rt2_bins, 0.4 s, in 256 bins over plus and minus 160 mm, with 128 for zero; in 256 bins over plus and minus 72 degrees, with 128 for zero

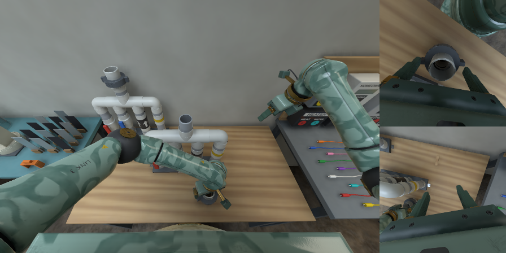R 499 -317 1071, 25 14 -96, 43 -90 -2, 66. L 281 -83 806, 0 -2 -100, -29 96 -1, 104. Base. Head 0 50. Camera 117 0 1456, 64 0 -77, 0 -100 0

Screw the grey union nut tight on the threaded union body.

0 128 128 128 128 128 128 102 128 128 127 128 130 206 13 128 128 128 128 128
